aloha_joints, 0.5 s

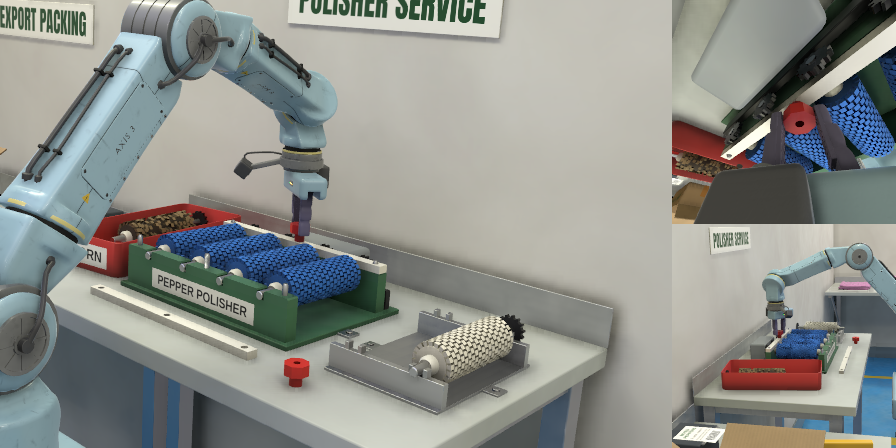R joints -7 35 3 78 -24 79 19, 631 85 99, 1 0 -100, -52 -85 0, 30. Torso joints 428. Camera -361 -811 404, 75 62 -22, 65 -76 7
[-0.118, 0.606, 0.051, 1.367, -0.425, 1.372, 0.336, 0.42, 0.428]

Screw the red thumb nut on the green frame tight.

[-0.249, 0.626, -0.219, 1.346, -0.250, 1.392, 1.260, 0.02, 0.428]
